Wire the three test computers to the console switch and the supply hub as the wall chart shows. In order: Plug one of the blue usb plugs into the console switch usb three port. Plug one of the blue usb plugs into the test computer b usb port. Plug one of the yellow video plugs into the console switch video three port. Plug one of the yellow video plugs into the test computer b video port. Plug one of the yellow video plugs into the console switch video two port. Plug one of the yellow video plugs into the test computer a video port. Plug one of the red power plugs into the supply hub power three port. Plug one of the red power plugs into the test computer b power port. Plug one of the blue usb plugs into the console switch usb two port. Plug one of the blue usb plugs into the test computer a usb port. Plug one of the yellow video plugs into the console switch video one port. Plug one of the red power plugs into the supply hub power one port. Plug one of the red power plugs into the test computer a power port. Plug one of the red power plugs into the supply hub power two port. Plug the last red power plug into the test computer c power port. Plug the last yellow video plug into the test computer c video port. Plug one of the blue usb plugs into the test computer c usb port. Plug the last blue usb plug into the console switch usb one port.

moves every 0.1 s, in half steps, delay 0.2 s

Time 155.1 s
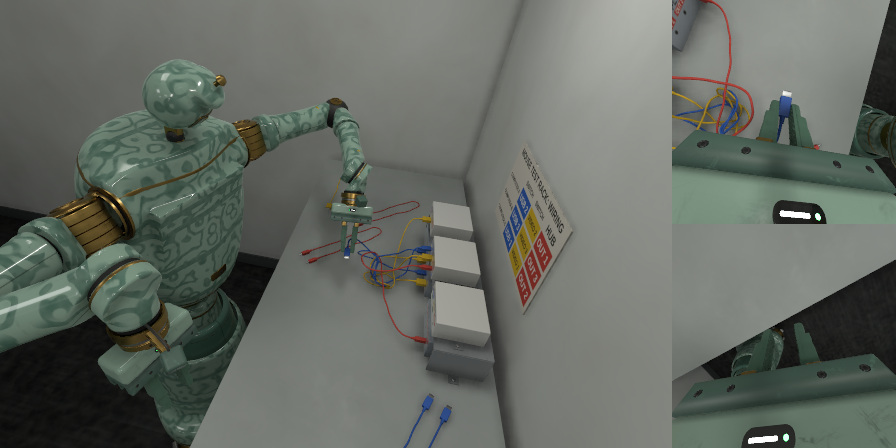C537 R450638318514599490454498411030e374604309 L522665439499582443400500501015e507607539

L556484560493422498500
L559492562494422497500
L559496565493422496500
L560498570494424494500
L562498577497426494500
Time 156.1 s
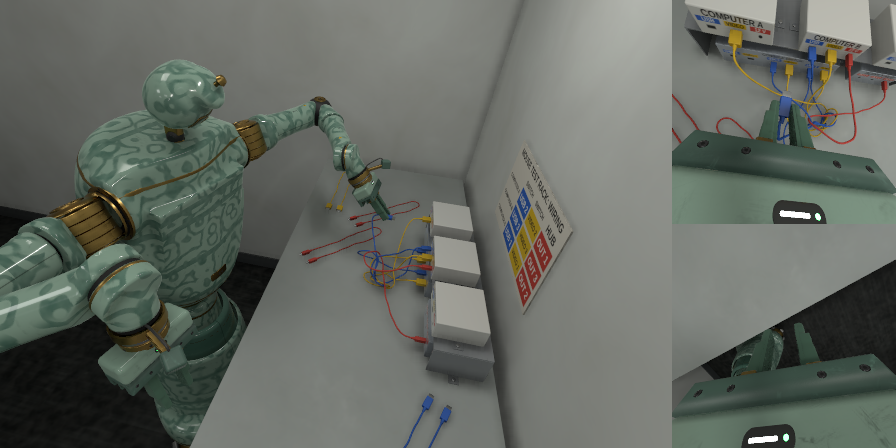C537 R450638318514599490454498411030e374604309 L555659475565574482478495403015e494613553

L568520584
L572534573
L576542557
L568540532
L555532509e535488475
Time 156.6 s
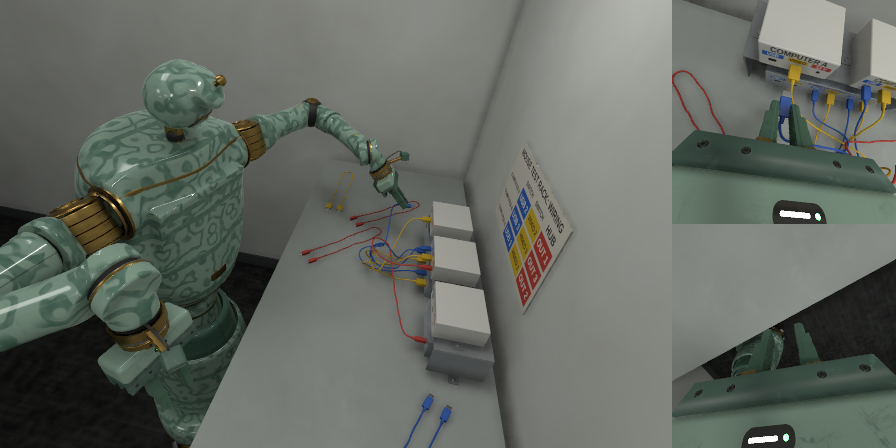C537 R450638318514599490454498411030e374604309 L572664495565574484481496402015e489615557

L531518498e526488481
Le512492492
hold
L499500499
hold
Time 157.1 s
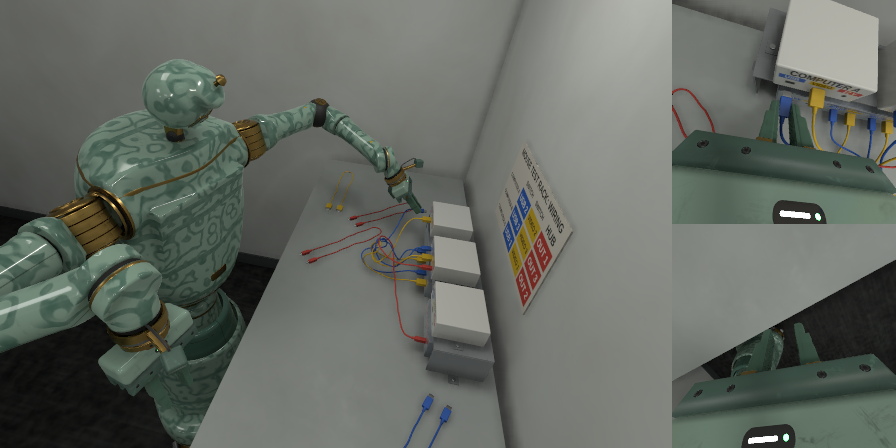C537 R450638318514599490454498411030e374604309 L584670499566574484481496402015e494614553

hold
hold
L509500497500500503500
L517500495500500506500
L519498493
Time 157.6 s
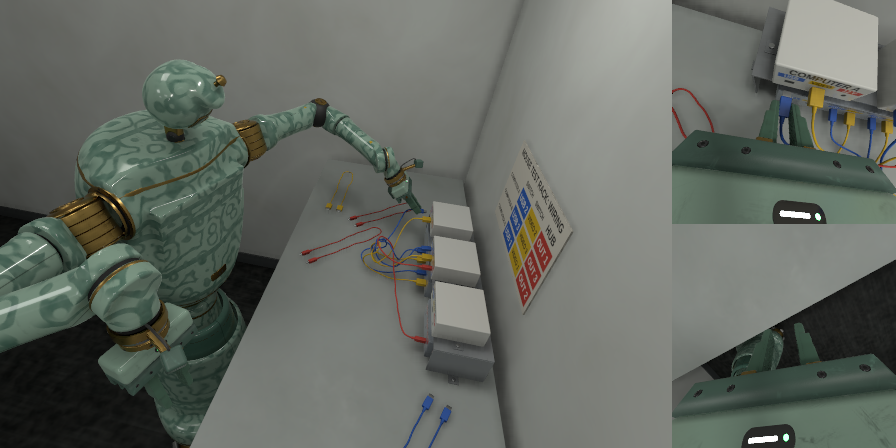C537 R450638318514599490454498411030e374604309 L584671498565574484481496402015e495613552

L514498495
L513498499
L514500498
hold
L509500497
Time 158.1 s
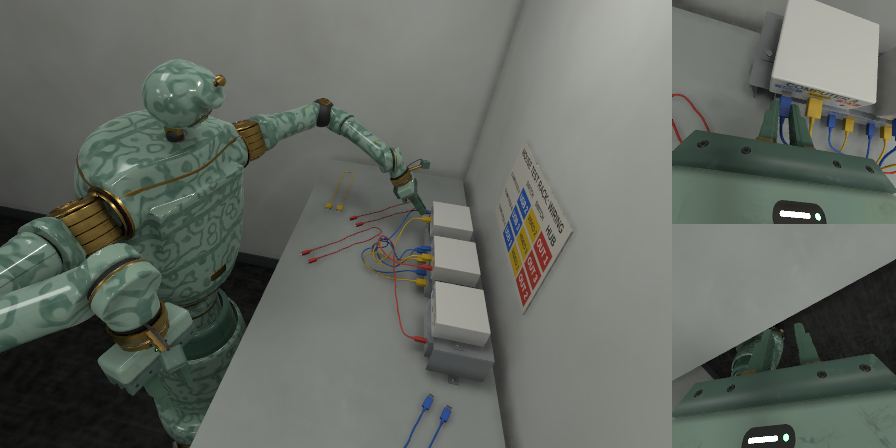C537 R450638318514599490454498411030e374604309 L588671497563576484481495402015e498612549

hold
hold
L516500496
L524500496
L523500495
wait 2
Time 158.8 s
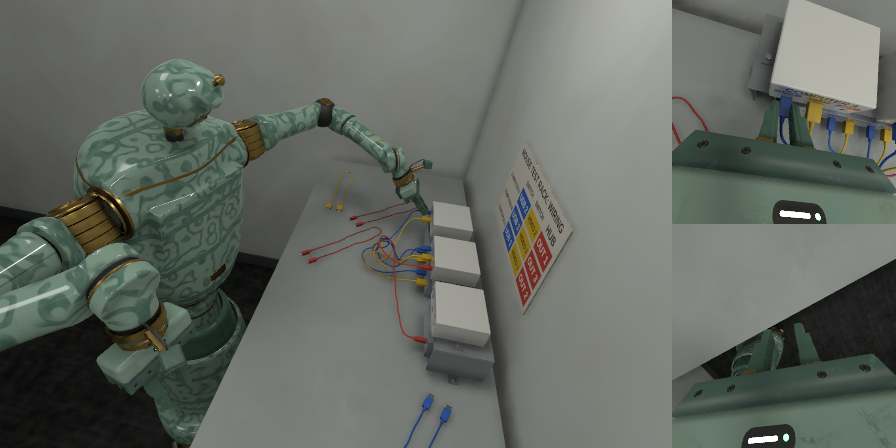C537 R449638318514599490454498411030e374604309 L589671497562576484481495402015e500611548

L504502499
L494502500
L493500501
hold
hold
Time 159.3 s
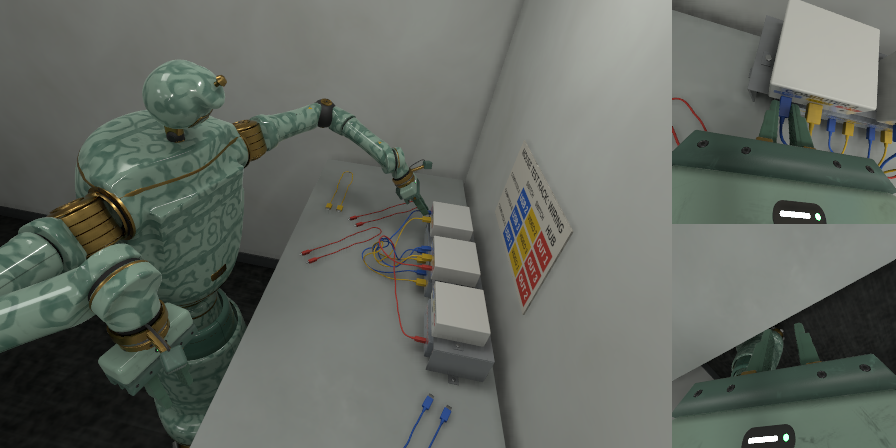C537 R450638318514599490454498411030e374604309 L589671497564575484481496402015e499612549

L494500500501502501513
hold
L497498500500500500500
hold
hold
